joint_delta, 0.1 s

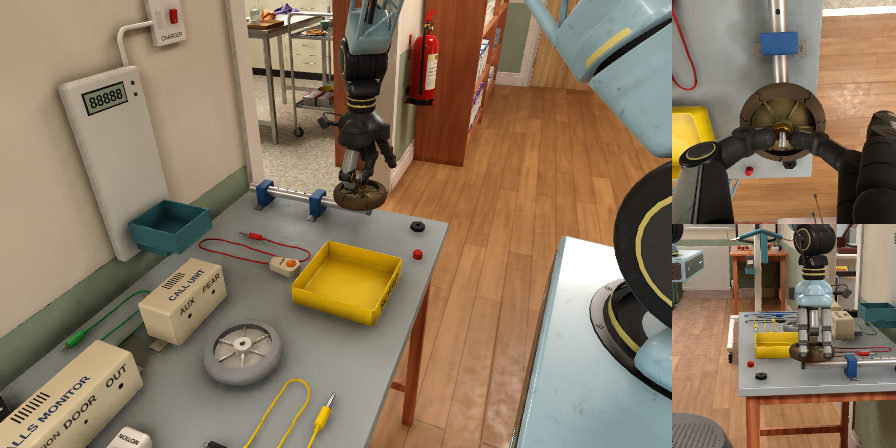R joints 34 46 -9 97 11 39 40, 590 -461 99, 0 0 -100, 1 -100 0, 14, tips 0 -22 158, 30 117 164, 0 16 160, -30 120 161. Torso joints 512. Camera 194 363 563, 42 -74 -53, -88 -48 -2

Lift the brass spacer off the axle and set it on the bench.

R499495499500499504500486t500504499i500499501m500494498r500492506
